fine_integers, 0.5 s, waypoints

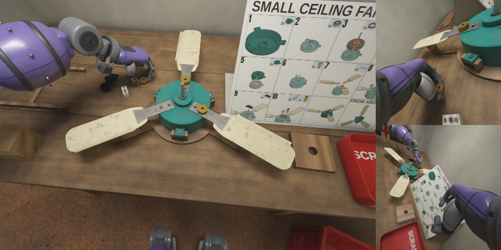R 364 -416 323, 0 -1 -100, 74 67 0, 16, tips 17 25 106, 17 69 108, 6 44 74, -10 40 66. L 564 196 14, 0 0 -100, -71 70 0, 18, tips 15 -31 123, 24 -64 125, 6 -65 124, -10 -40 59. Base. Head 6 61. Camera 159 6 469, 48 5 -88, 10 -100 0
36407,-41564,32314,12682,28684,-55,1579,1670,2532,10615,1728,6871,10795,632,4350,7405,-987,4047,6601,56440,19561,1409,12101,-28961,-33,1825,1496,-3123,12324,2378,-6436,12480,604,-6460,12422,-977,-4038,5924,0,0,0,970,10704

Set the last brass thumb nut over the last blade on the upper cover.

36348,-41549,32305,12682,28685,-56,1606,1664,2529,10608,1732,6861,10789,634,4309,7360,-985,4047,6611,56440,19561,3009,12105,-29006,106,371,1670,-4398,11922,2244,-5726,12277,547,-5920,12202,-980,-4215,5588,16,41,1,1135,10606
